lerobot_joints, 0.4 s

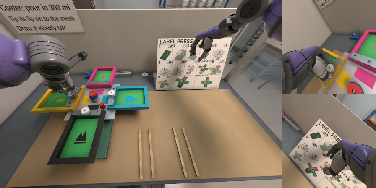R joints 142 59 -109 86 93 -55 14, 618 -304 228, 0 0 -100, 97 25 0, 39, tips 15 20 124, 24 73 125, 6 74 125, -10 40 66. L joints 139 59 -113 126 65 -102 128, 459 288 155, 0 -1 -100, -45 -89 0, 31, tips 15 -24 124, 24 -70 125, 6 -70 126, -10 -40 66. Torso joints 389. Base. Head -2 50. Camera 177 -4 465, 65 -3 -76, -4 -100 0
{"right_j1.pos": 141.9, "right_j2.pos": 58.6, "right_j3.pos": -109.3, "right_j4.pos": 86.4, "right_j5.pos": 93.2, "right_j6.pos": -54.7, "right_j7.pos": 13.8, "right_grip.pos": 41, "right_thumb_x.pos": 14.9, "right_thumb_y.pos": 19.8, "right_thumb_z.pos": 124.1, "right_index_x.pos": 23.6, "right_index_y.pos": 73.4, "right_index_z.pos": 124.9, "right_middle_x.pos": 5.9, "right_middle_y.pos": 74.1, "right_middle_z.pos": 125.3, "right_ring_x.pos": -9.7, "right_ring_y.pos": 40.3, "right_ring_z.pos": 65.8, "left_j1.pos": 138.7, "left_j2.pos": 59.2, "left_j3.pos": -112.7, "left_j4.pos": 126.1, "left_j5.pos": 65.4, "left_j6.pos": -102.2, "left_j7.pos": 127.7, "left_grip.pos": 32, "left_thumb_x.pos": 14.9, "left_thumb_y.pos": -24.0, "left_thumb_z.pos": 124.3, "left_index_x.pos": 24.0, "left_index_y.pos": -69.9, "left_index_z.pos": 125.4, "left_middle_x.pos": 6.5, "left_middle_y.pos": -69.8, "left_middle_z.pos": 125.7, "left_ring_x.pos": -10.1, "left_ring_y.pos": -40.3, "left_ring_z.pos": 65.8, "t1.pos": 389.4, "forward.pos": 0.0, "left.pos": 0.0, "turn_left.pos": 0.0, "pan.pos": -2.5, "tilt.pos": 49.7}

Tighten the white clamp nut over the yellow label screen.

{"right_j1.pos": 141.9, "right_j2.pos": 58.6, "right_j3.pos": -109.2, "right_j4.pos": 86.2, "right_j5.pos": 93.4, "right_j6.pos": -54.7, "right_j7.pos": 13.6, "right_grip.pos": 41, "right_thumb_x.pos": 15.1, "right_thumb_y.pos": 19.3, "right_thumb_z.pos": 124.1, "right_index_x.pos": 23.6, "right_index_y.pos": 73.5, "right_index_z.pos": 124.9, "right_middle_x.pos": 5.9, "right_middle_y.pos": 74.2, "right_middle_z.pos": 125.3, "right_ring_x.pos": -9.7, "right_ring_y.pos": 40.3, "right_ring_z.pos": 65.9, "left_j1.pos": 137.9, "left_j2.pos": 57.2, "left_j3.pos": -112.0, "left_j4.pos": 124.0, "left_j5.pos": 67.8, "left_j6.pos": -104.8, "left_j7.pos": 132.0, "left_grip.pos": 32, "left_thumb_x.pos": 14.1, "left_thumb_y.pos": -24.6, "left_thumb_z.pos": 124.3, "left_index_x.pos": 24.0, "left_index_y.pos": -69.7, "left_index_z.pos": 125.4, "left_middle_x.pos": 6.5, "left_middle_y.pos": -69.7, "left_middle_z.pos": 125.8, "left_ring_x.pos": -10.1, "left_ring_y.pos": -40.3, "left_ring_z.pos": 65.9, "t1.pos": 389.3, "forward.pos": 0.0, "left.pos": -0.2, "turn_left.pos": 0.0, "pan.pos": -2.6, "tilt.pos": 49.7}
